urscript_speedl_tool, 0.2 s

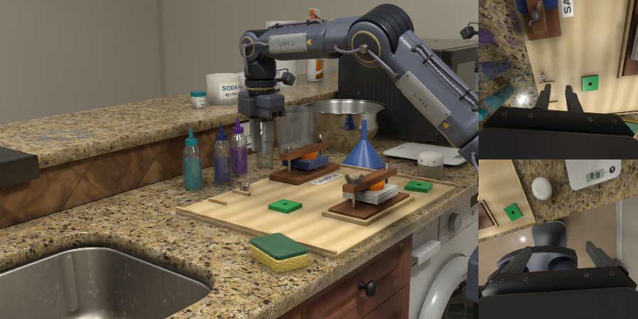R 584 222 1417, 0 100 0, 79 0 61, 110. L 43 312 1350, 0 100 0, 59 0 -81, 29. Base. Camera 1347, -1 24 97, 100 2 0

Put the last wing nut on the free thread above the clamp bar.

speedl(in_tool([0.002, 0.000, 0.000, 0.00, 0.00, 0.00]), a=5) # right
rq_move(0) # right
speedl(in_tool([-0.023, -0.150, 0.148, -0.02, -0.03, -0.80]), a=5) # left
rq_move(188) # left
set_base([0.000, 0.000, 0.00])
